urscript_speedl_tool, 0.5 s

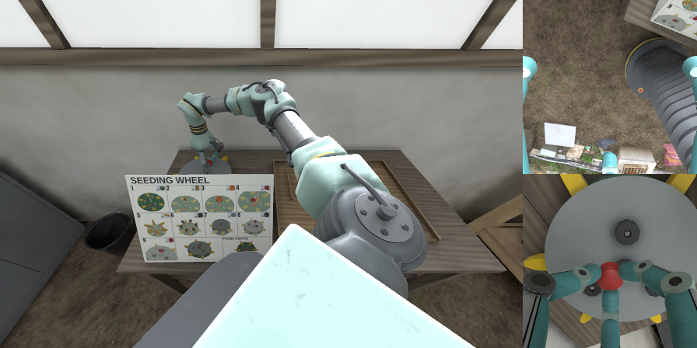R -224 501 557, 1 100 0, -86 1 -50, 20, tips 0 -18 146, 17 9 146, -15 9 146. L -482 235 75, 0 100 0, 64 0 77, 142, tips 0 82 147, 71 -41 147, -71 -41 147. Base. Head -50 46. Camera 1444, 0 72 69, 100 0 0

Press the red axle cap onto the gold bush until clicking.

speedl(in_tool([-0.010, 0.028, -0.004, 0.00, 0.00, 0.00]), a=5) # right
rq_move(245) # right
set_thumb([0.000, 0.000, 0.000]) # right
set_index([0.000, 0.000, 0.000]) # right
set_middle([0.000, 0.000, 0.000]) # right
speedl(in_tool([-0.001, -0.001, 0.000, 0.00, 0.00, 0.00]), a=5) # left
rq_move(0) # left
set_thumb([0.000, 0.000, 0.000]) # left
set_index([0.000, 0.000, 0.000]) # left
set_middle([0.000, 0.000, 0.000]) # left
set_base([0.000, 0.000, 0.000])
set_head([0.00, 0.00])
